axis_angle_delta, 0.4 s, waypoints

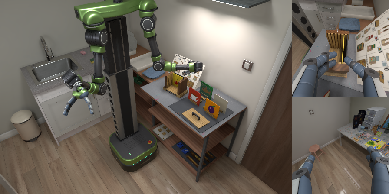R 471 -558 560, 71 -50 -50, -57 -82 0, 126, tips 0 -75 146, 12 74 147, -12 74 147. L 202 553 246, -71 -18 -67, -18 98 -8, 17, tips 0 18 145, 12 -17 147, -12 -16 146. Base. Camera 1389 -717 1331, -65 43 -63, 58 81 -4

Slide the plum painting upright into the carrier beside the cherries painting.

right position: 0.0 0.0 0.0
left position: 17.5 0.3 -3.4; rotation: 0.04 -0.80 -0.60 15.2; thumb: 0.0 0.0 0.0; index: 0.0 0.0 0.0; middle: 0.0 0.0 0.0
base: 0.0 0.0 0.0
